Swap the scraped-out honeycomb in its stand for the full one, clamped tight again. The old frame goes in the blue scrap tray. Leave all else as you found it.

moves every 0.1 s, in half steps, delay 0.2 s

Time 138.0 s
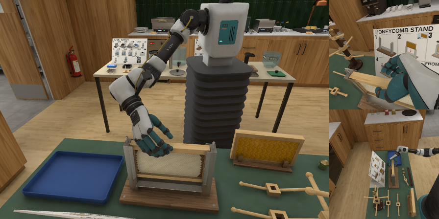C531 R501594358574567494491500400041t516521624i521576625m504579625r488577622l472579609e480579464

hold
R503498504
R503496504
Rt500506500i500494500m500495500r500495500l500495500
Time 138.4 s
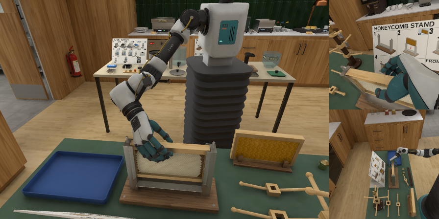C531 R501598358574567494491500400043t515518625i521576626m504576625r488576622l472579609e481580464

hold
Ri500493500m500495500r500495500l500495500
Rt500505500i500493500m500495500r500495500l500495500
Rt500504500i500493500m500495500r500495500l500495500
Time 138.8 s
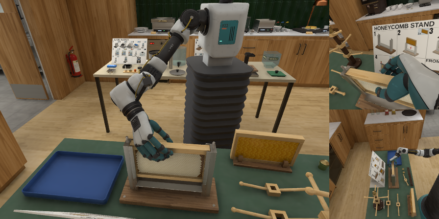C531 R501598358574567494491500400035t515522625i521572626m504572625r488573622l472575609e481580464

Rt500505500i500493500m500495500r500495500l500495500
Rt500505500m500495500r500495500l500495500
Rt500501500i500498499m500495500r500495500l500495500
Rm500495500r500495500l500495500
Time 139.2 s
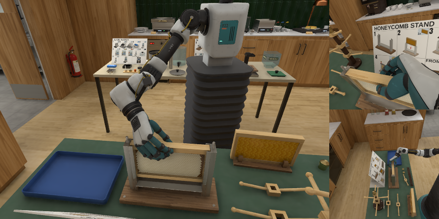C531 R501598358574567493491500400024t515527625i521565626m504567625r488567622l472569609e481580464

Rt501508498i500492498m500499499r500493500l500493500
Rt502519495i500487497m500497498
Rt502523493i500485496m500495497
hold
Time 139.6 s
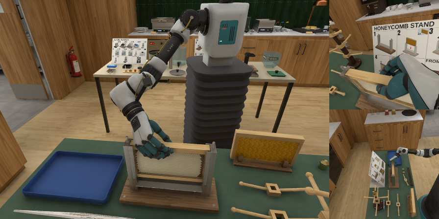C531 R501598358574567493491500400022t515527625i521564626m504564626r488560622l472562609e481580464

Rt502523492i499483494m501494497r500499500l500499500
Rt502525491i499482494m501493497
Rt503528489i498480493m501492497
hold
Rr500496498
hold
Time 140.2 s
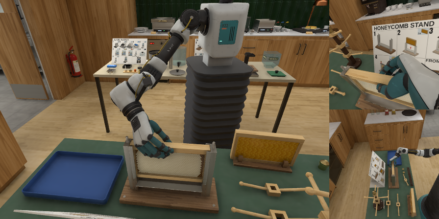C531 R501599358574567493491500400019t515530624i522564626m504564625r487557622l472558609e481580464

R502494505
hold
R502494505
hold
